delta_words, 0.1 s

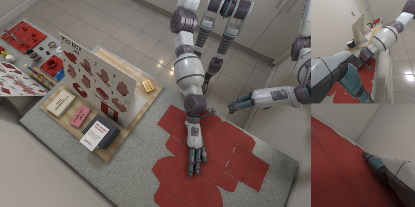R 164 835 70, -10 90 -43, -8 -44 -90, 34, tips 70 130 90, 37 179 118, 6 191 125. L 375 605 225, -2 100 1, 100 2 2, 119, tips 21 14 152, 30 -130 154, 6 -130 154. Base. Camera 1620, -2 93 37, 100 2 0

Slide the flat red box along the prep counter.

R right 14 down 13 away 33 tipaway 1 tipleft 1 open 1t503497503i502499501m500499501 L up 2 near 1 tipaway 0t500500500i500500500m500500500 B500500500
